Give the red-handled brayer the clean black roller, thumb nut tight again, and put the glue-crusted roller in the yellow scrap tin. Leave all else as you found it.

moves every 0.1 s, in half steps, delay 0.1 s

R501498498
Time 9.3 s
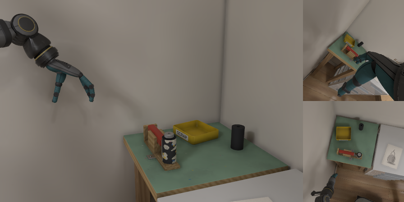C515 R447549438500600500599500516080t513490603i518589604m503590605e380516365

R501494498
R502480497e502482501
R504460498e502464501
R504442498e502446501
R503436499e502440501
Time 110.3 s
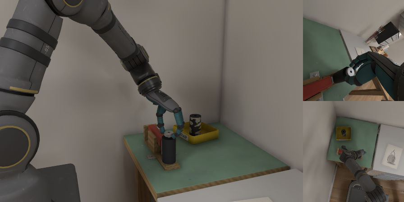C515 R513569423500600500588500453028t512519604i520560605m505560605e459480371

R499500497502364501500
R499498497502380501500
R501498498503400499500
R501498498503414499500
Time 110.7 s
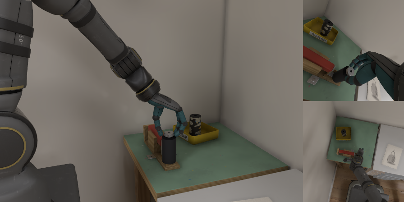C515 R512569423499600499597501524028t512519604i520560605m505560605e451476361

R503498499503426499500
R503498499503434499500
R505498499501442498500
R505498499501448498500
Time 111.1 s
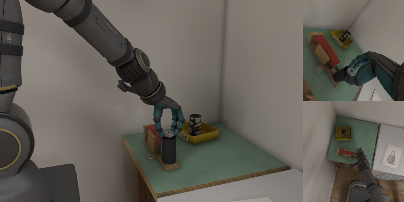C515 R512569423499600500579501561028t512519604i520560605m505560605e450476359

R505498499500450500500
R503500502500448500500
R502500501500430500500
R501498503503412499500
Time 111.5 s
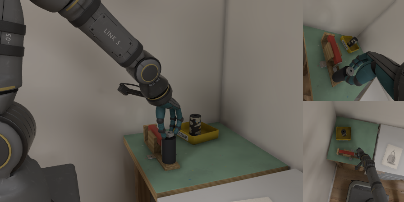C515 R513569423499600499560501580028t512519604i520560605m505560605e453476358

R503496502503390499500e577518480
R502496504504374500500
R503496502503364499500
R501498498502360501500
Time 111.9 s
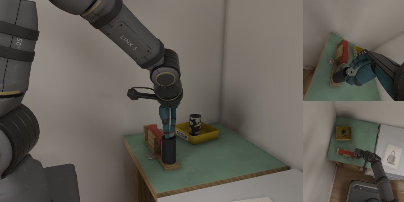C515 R513569424500600499505501600028t512519604i520560605m505560605e466480356

R502500497500358500500
R502502497500356500500
R503502495500362500500
R502502497499372502500
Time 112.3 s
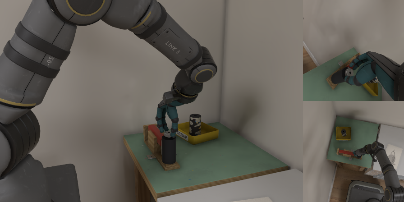C515 R513568424500600501433500574028t512519604i520560605m505560605e483490358

R502502497497398501500
R501502498498436499500
R501502498498468499500
hold
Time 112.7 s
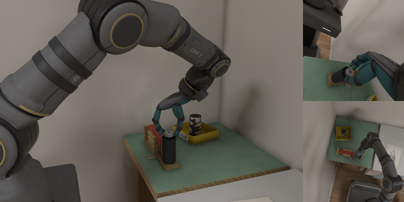C515 R513569423500600501405500530028t512519604i520560605m505560605e490497363

hold
hold
Rt500501500i500499500m500499500
R501498498t501504500m500498500
Rt500501500
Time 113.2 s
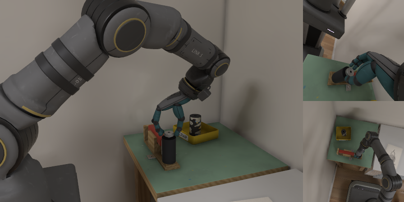C515 R513569423500600500404500527026t513521604i520559605m505559605e490498364

Rt500504500i500496500m500495500
Rt500504500i500496500m500495500
Ri500496500m500495500
Rt500499500i500495500m500499500
Ri500495500
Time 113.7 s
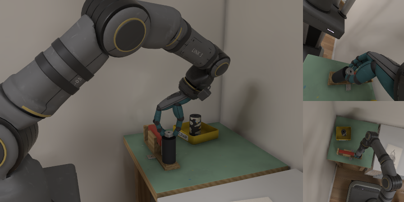C515 R513569423500600500404500527020t513522605i520555605m505555606e490498363

Rt500503499i499500500m500498499
Rt501510498i499499499m500495498
Rt501512497i499498499m500495498
Ri500496499m500495498
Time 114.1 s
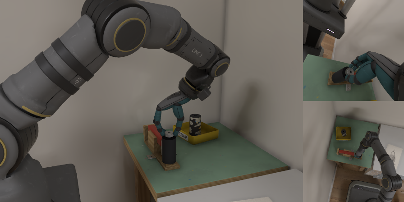C515 R513569423500600500404500527019t513523604i520554605m505554605e490498363

R501498498500504500500
R499498497500530500500m500494498
R499498497500564500500
R498500499500598500500
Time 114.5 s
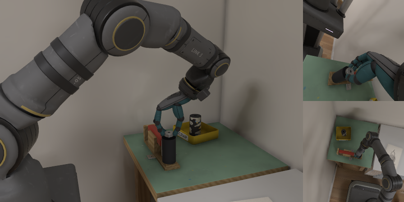C515 R513569423500600500408500539018t513523604i521554605m506554605e488496362

R500498500500622500500t501510498
R500498500500636500500t502511497i499495498
R501500498500642500500t502513497m499493497
R501500498500644500500
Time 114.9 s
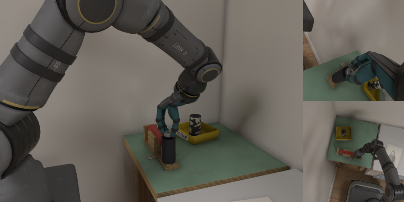C515 R513569424500600500454500589018t512523604i521553605m506554605e476485355

R502500497500642500500
R502500497500636500500
R500500496498628499500
R500500496500612500500
